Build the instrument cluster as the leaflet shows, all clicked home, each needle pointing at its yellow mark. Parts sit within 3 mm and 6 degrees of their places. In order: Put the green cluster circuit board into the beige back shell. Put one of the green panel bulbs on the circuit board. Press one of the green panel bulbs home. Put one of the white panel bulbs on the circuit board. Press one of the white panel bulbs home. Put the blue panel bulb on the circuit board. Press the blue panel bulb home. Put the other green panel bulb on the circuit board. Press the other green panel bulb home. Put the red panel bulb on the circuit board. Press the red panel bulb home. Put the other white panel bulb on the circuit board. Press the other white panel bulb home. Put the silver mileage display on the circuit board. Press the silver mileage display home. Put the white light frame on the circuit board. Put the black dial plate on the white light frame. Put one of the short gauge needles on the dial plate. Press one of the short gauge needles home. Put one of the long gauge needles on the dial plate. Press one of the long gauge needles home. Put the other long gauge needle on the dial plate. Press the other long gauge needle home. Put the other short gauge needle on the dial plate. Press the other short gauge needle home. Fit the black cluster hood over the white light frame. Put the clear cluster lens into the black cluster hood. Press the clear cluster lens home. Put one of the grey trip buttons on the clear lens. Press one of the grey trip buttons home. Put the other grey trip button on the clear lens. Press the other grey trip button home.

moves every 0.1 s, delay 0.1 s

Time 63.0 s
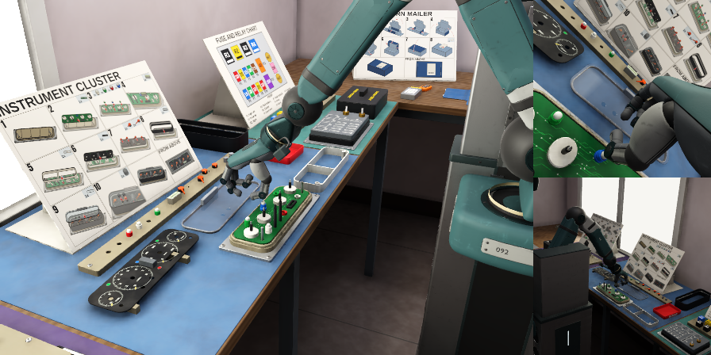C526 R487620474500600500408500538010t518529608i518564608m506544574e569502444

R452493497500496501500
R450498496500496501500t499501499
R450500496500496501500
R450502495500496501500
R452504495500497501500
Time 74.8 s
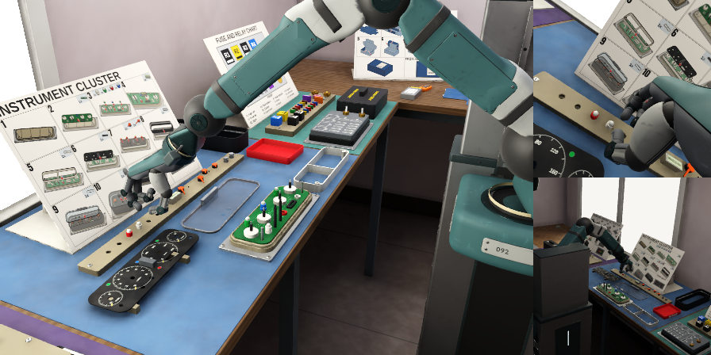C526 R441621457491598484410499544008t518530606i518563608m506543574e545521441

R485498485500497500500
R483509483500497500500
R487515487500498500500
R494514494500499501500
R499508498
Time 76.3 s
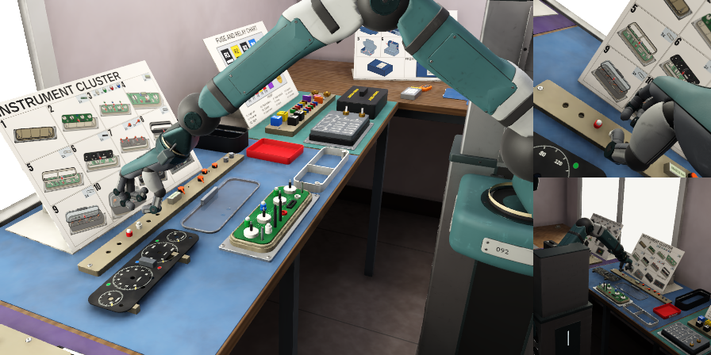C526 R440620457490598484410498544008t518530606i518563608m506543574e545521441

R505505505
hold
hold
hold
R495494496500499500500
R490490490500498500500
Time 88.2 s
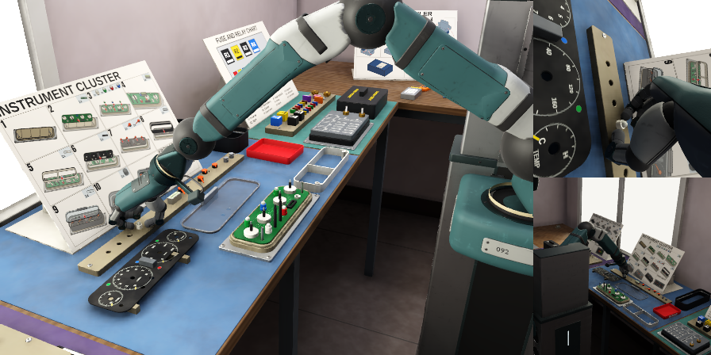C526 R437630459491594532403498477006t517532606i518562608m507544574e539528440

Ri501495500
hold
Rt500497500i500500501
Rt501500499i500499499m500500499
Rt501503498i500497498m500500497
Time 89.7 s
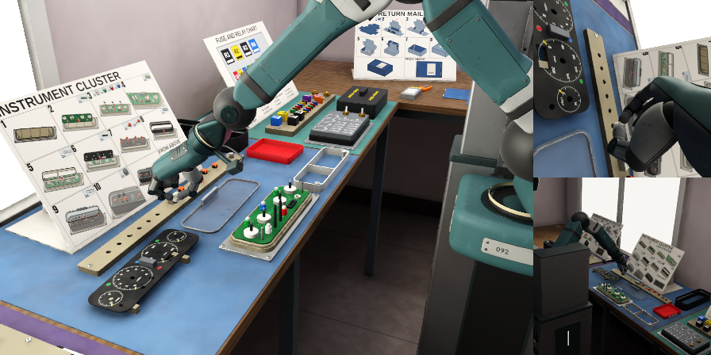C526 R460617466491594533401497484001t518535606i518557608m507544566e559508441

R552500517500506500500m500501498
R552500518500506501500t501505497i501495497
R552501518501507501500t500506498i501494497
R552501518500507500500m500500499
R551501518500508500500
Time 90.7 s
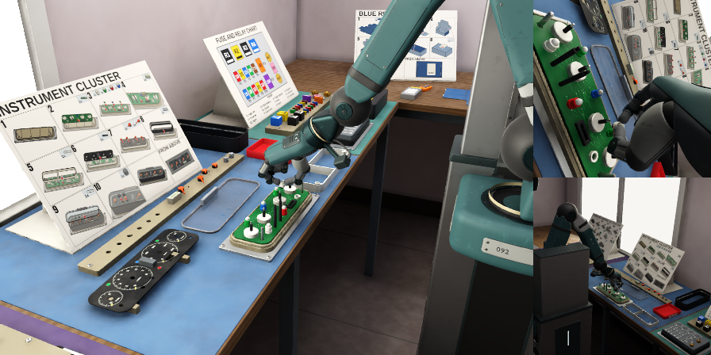C526 R513619482497593536401493510001t517535607i519557608m507545563e584496442

R513513507500503499500t501505497i501495497
R506509504t500503498i500497498
R502503502t500502499m500499502
Rm500499503
hold
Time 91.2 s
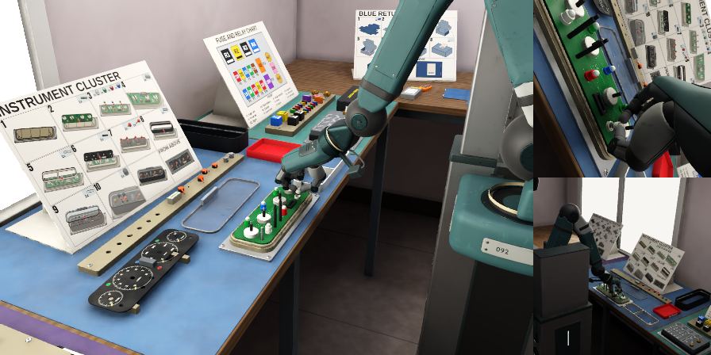C526 R518624484499593536401494513001t517534606i519557608m507545564e582497444

Rm500500502
R500500500499501499500
R500500500497502497500
R499500501495502496500
R499500501495503496500
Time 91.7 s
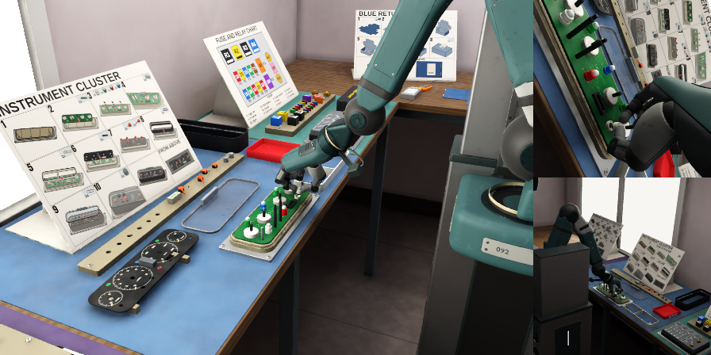C526 R518624484502594533401497515001t517534607i519556607m507544566e582497444

R499501500495503496500
R500501500495503496500
R500500500495503496500
R499500501495502496500
R499501500496502496500
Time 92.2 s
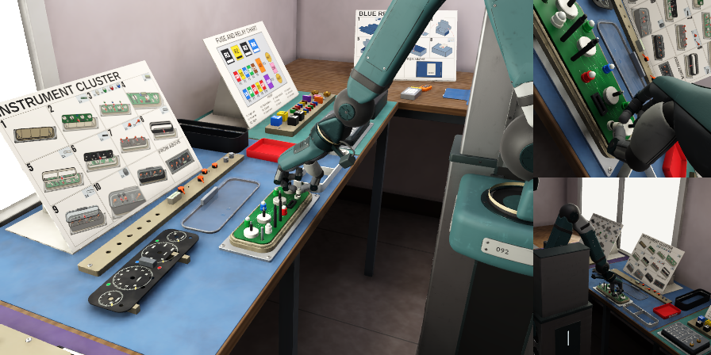C526 R518624484511597524402506520001t517534607i519556607m507544566e582497444

R499501500497502497500
R500500500
hold
hold
R500500500
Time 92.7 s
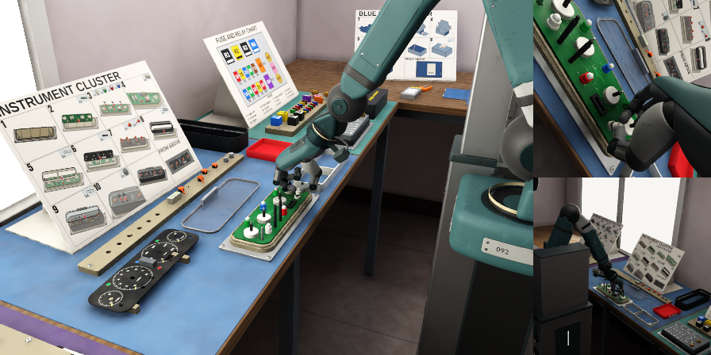C526 R518624484514597520403510522001t517534607i519556607m507544566e582497444

hold
R499500500
R498500500
R498500500
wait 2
R500501500
R500503500
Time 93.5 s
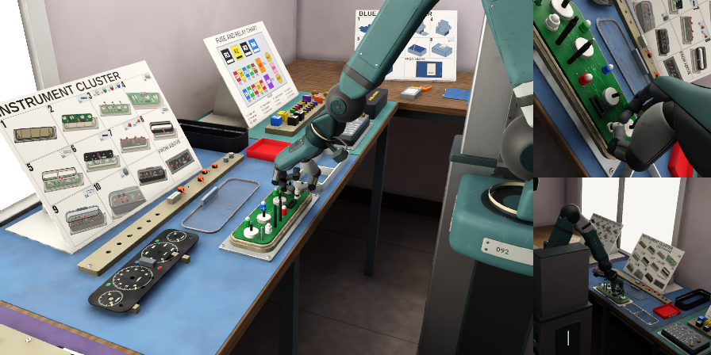C526 R517624484514597520403510522001t517534607i519556607m507544566e581497445

R500504500
R500503500
hold
Rt501504498i500498500
Rt501505498
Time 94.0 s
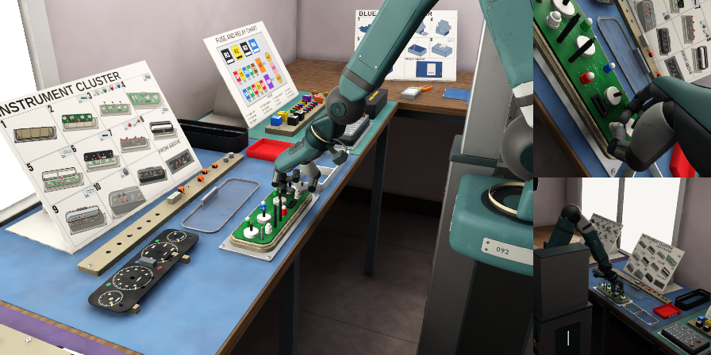C526 R517625484514597520403510522001t517534607i519556607m507544566e580498445

Ri500497499m500500499
Rt501504498
Rt500501499i500499499
Rt500499500i500501500m500500501
Rt500496500i500503500m500500501
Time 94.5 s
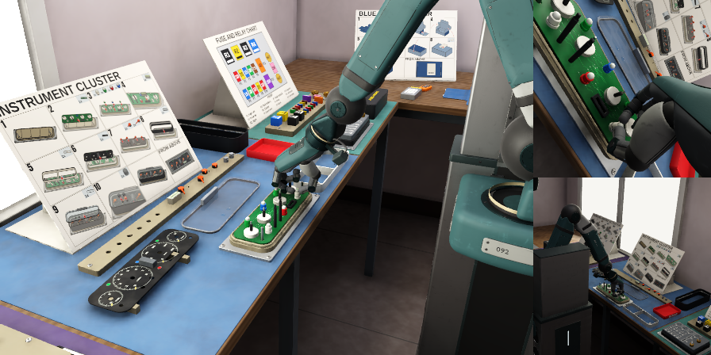C526 R517625484514597520403510522001t518534606i519556607m507544565e580498445

Rt500495500i500505500
hold
Rt500499500i499504500m500499504
Rm500500505
R500499500m499500506
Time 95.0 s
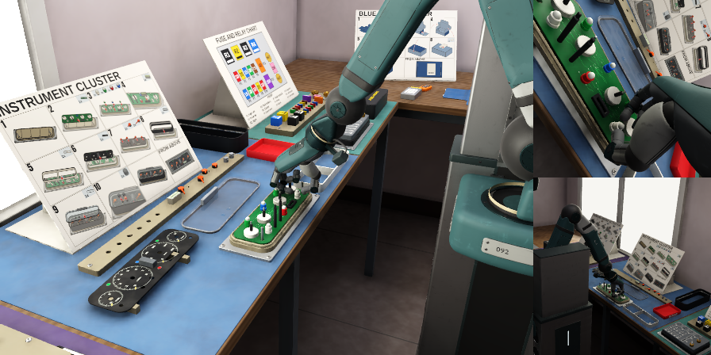C526 R517626484514597520403510522008t518530606i518562607m507544568e580498445

R500491500i500501500m499500504
R499483500500502501500
R497481502499506505500m500500502
R495485504498510509500
R494491506498512512500
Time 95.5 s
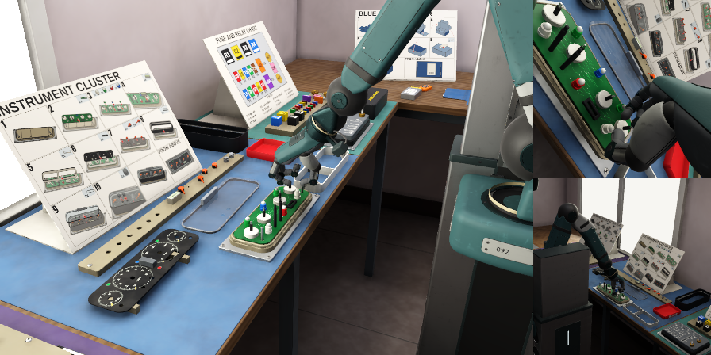C526 R516619485510598518404505527008t518530606i518563607m506543573e585495442

R493496506498512513500
R494499505497512513500
R494501505497512513500
R494503505497510512500
R495507505497508511500
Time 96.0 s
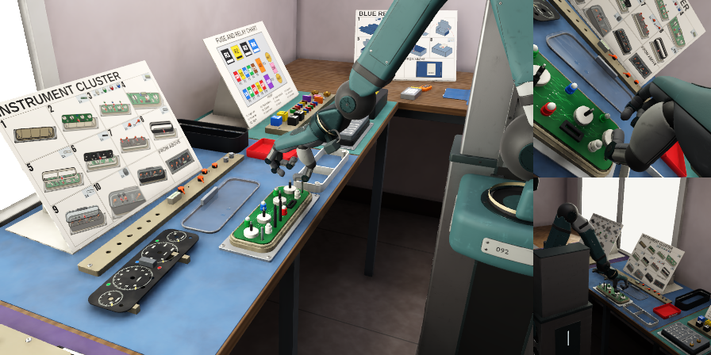C526 R512618487491599513413486548009t518530606i518563607m506544574e584496444

R497511503498506507500
R499514502499503504500
R499514501
R500512500
R501509499
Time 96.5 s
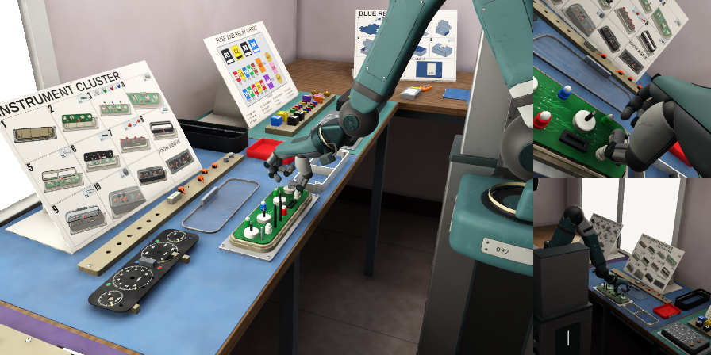C526 R510623488483598511419479554008t517531605i518563607m506544574e578499448

hold
hold
Rt501498503
R499506501t501497503
R499500501
R500494501t501497503
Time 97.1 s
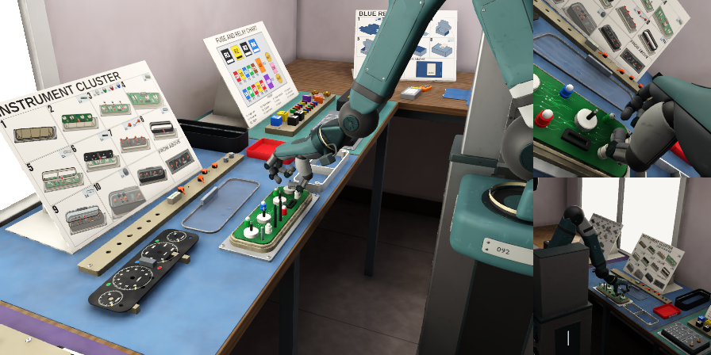C526 R510623488484598511418480554008t517531606i518563607m506544574e578499448

R500489501
R500487500t500501500
R500492500t500501499
R500497500
Rt500501499
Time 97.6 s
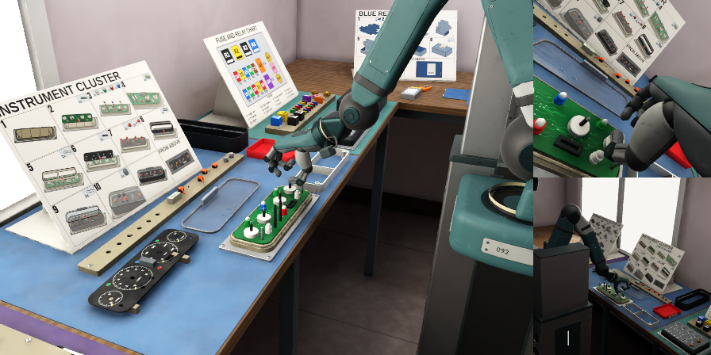C526 R510619488483598511418479554009t518530607i518563607m506544574e582497445

hold
R499499500t500499499i500502500
R495493500
R489487500499499500500
R476486501499497499500
R463488501498496498500
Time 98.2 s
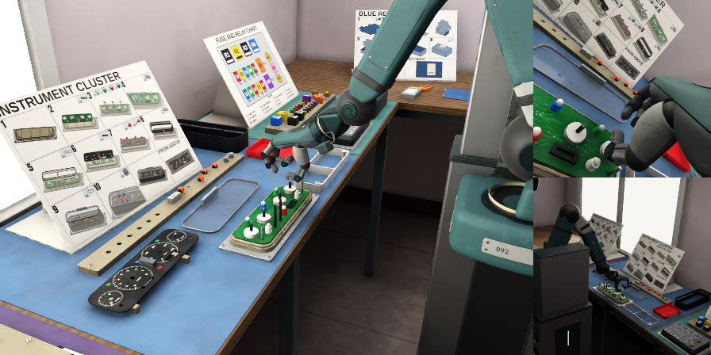C526 R507615488483598510418480553010t518529606i518565607m506544574e583497444

R454493501497496498500
R451497501497496498500
R449499500497496498500
R449500500497496498500
R449500500498497498500
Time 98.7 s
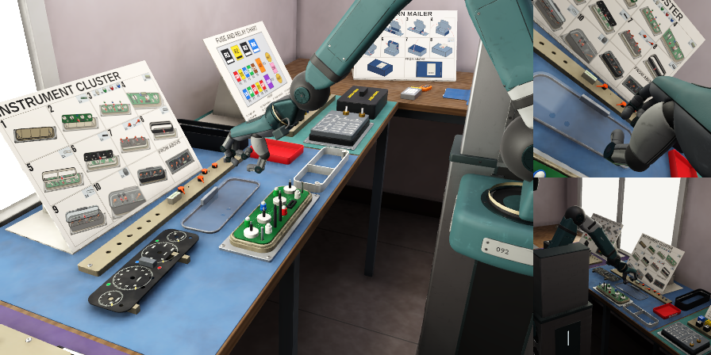C526 R483613489487599505413486548011t518529606i518565607m506544574e570503448

R449501500498497498500
R450505500498498498500
R453510500498498499500
R462517500498499499500
R473522500499499499500
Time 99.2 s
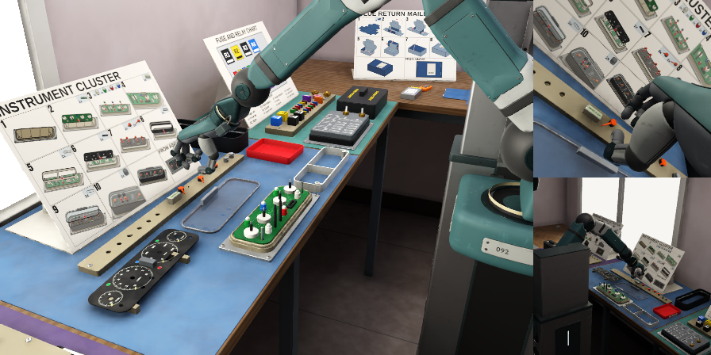C526 R457616489491600500411492544011t518529606i518565607m506544574e553515452

R486521499
R494516499
R499508499
R500503500
hold
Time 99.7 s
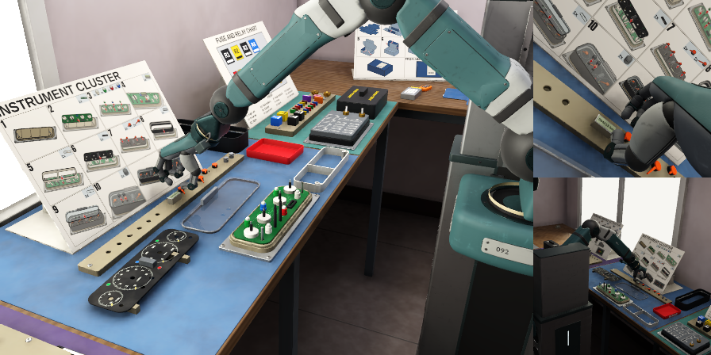C526 R452624489492600499410493544011t518529606i518565607m506544574e549521453

hold
R500507499
R500513498500500500500
R500515499
R501512500
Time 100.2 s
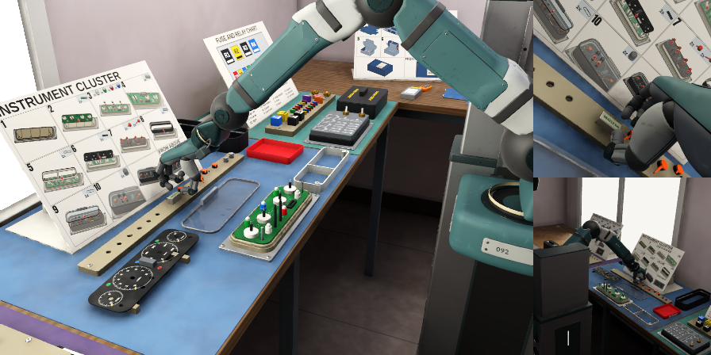C526 R452628489492600499410493544011t518529606i518565607m506544574e547523453

R500507500
hold
R500500500
hold
Rt500505500i500496500
hold
Ri500495500
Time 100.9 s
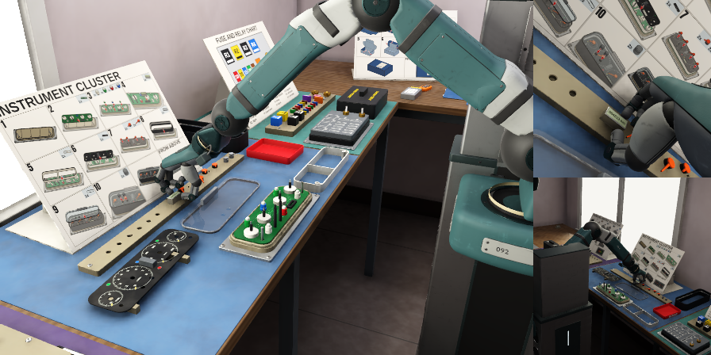C526 R452630489492600499410493544008t518531606i518564607m506544574e546524454

Ri500495500
hold
Rt500497500i500499500
Rt500500499i501498499m500500499
Rt500503497i501496497m500500497
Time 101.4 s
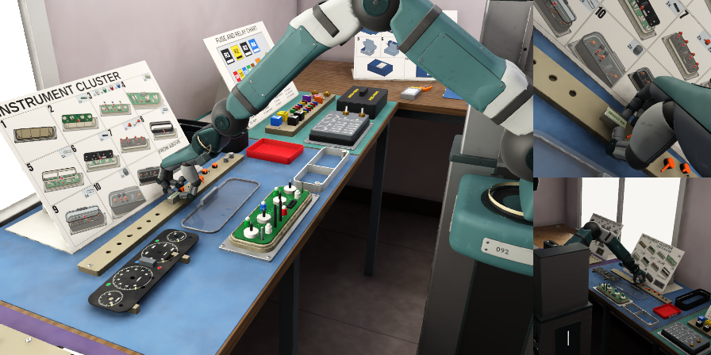C526 R452630489492600499410493544005t518532606i518560608m506544574e546524454

R500499500t500505497i501494496
R500491500m500500497
R500480500t500506498i501493497m500500497
R502467499m500500497
R505459498m500500497
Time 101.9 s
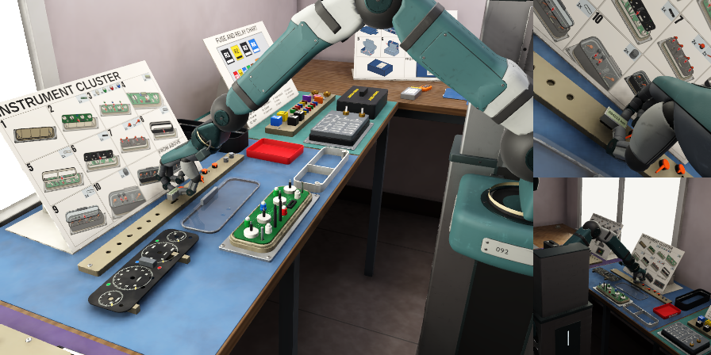C526 R452624489492600499410493544003t518534605i518559607m506544570e549520453

R516458493m500500497
R528465487
R539477482m500500497
R545488480
R547496479
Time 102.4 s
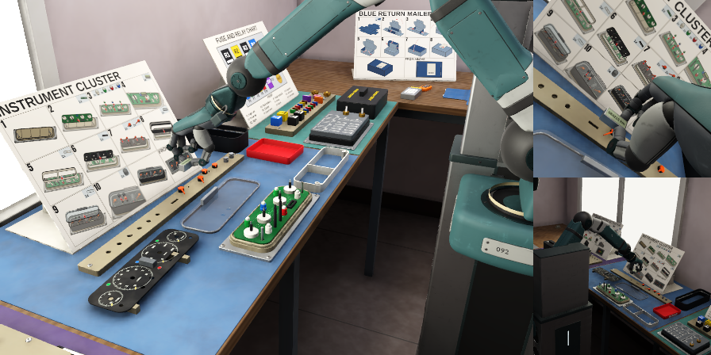C526 R465607483491600499410493544003t518534606i518559607m506544565e565505446

R548499479m500501498
R548500479
R548500478
R548501478500499499500
R547502479
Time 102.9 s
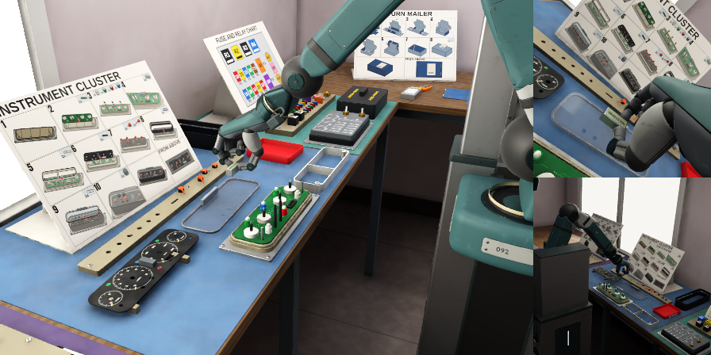C526 R490606472491600499410492543003t518534606i518559607m506545563e584495438

R542504481
R534506484
R523509490
R513510494
R505507498
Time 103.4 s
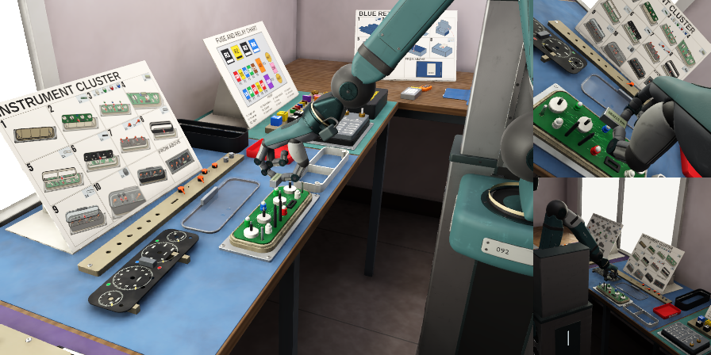C526 R508609464491600499410493543003t518534606i518559607m506545563e593493434

R501503499
hold
hold
R500500500 B499500500
B490500500
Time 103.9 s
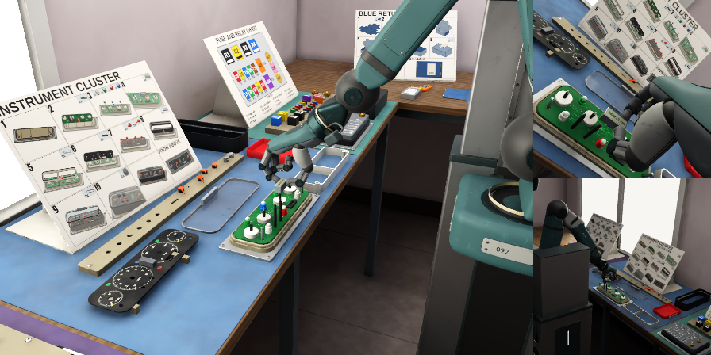C526 R509611464492600499410493543003t518534606i518559607m506545563e593493434

B478500500
B469500501
B471500501
B484500500
hold
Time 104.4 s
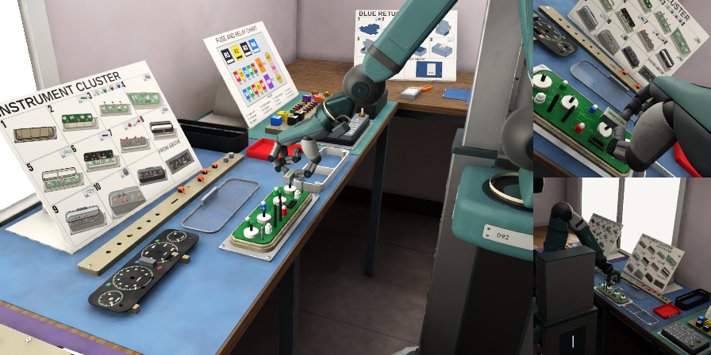C526 R514610475492600499410493543003t518534606i518559607m506545563e598493445

hold
hold
hold
hold
hold
